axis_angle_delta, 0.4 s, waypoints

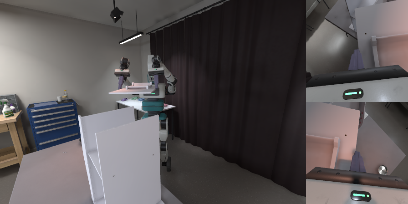R 650 -163 592, 49 -4 -87, 0 -100 5, 0. L 642 149 592, 49 7 -87, 5 -100 -5, 0. Base. Camera 1653 311 703, -96 -19 -22, -18 98 -3

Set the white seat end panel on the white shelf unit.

right position: -0.4 2.4 0.4; rotation: 0.72 -0.09 0.68 4.0
left position: -0.2 -2.2 0.5; rotation: -0.70 -0.20 -0.69 3.9
base: -1.8 0.0 1.5
